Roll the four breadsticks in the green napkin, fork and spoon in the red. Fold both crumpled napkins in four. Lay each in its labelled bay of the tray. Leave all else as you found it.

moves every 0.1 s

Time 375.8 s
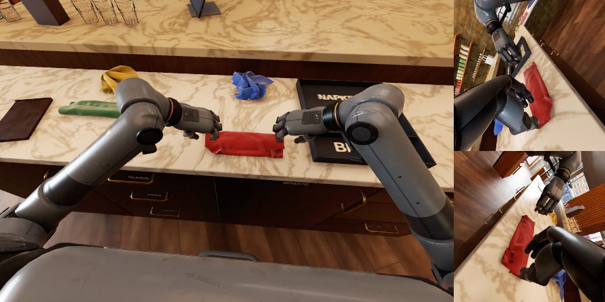C555 R547602335504595532403497523030t517524623i526570625m506570624r485571621e609596248 L481604336500594533401504488030t517476623i526430625m506430625r485430621e396596267 E505556

R518490516492514505500 L483491519490486496500e505501507
R518493517491516506500 L483493521490485496500
R518496517491515506500 L484495521491486496500
R515498515493512504500 L486497517492489497500
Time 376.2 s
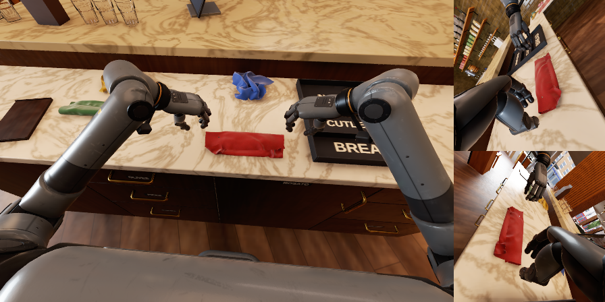C555 R555600342502598518411493544030t517524623i526570625m506570624r485571621e609595252 L474602344501598519406507467030t517476623i526430625m506430625r485430621e398596270 E505556

R511499511495509503500 L490499513494492498500
R505499505497505502500 L495499507498495499500
hold
L500500499500500500500
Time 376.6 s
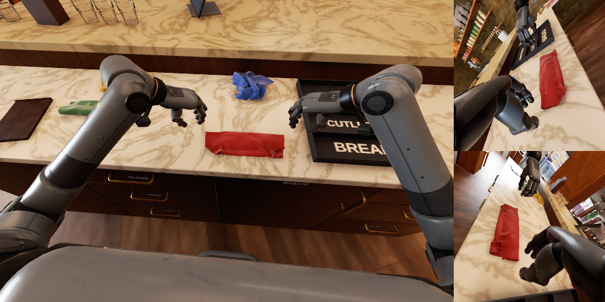C555 R556600344500599514414493550030t517524623i526570625m506570624r485571621e609595254 L472601347501599515408507461030t517476623i526430625m506430625r485430621e399596271 E505556

L500500499
hold
B501500500
B509500500
